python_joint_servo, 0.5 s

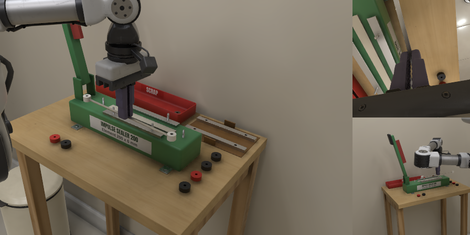R joints -69 94 80 125 80 95 44, 624 37 127, 0 0 -100, -98 20 0, 5. Torso joints 598. Base. Camera 76 -327 487, 79 36 -49, 43 -90 5
arm.servo_j([-1.200, 1.649, 1.401, 2.190, 1.404, 1.661, 0.772])
arm.gripper.move(0.005)
torso.move(0.598)
base.move(0.000, 0.000, 0.000)

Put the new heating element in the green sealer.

arm.servo_j([-1.070, 1.641, 1.472, 1.916, 1.472, 1.641, 0.882])
arm.gripper.move(0.000)
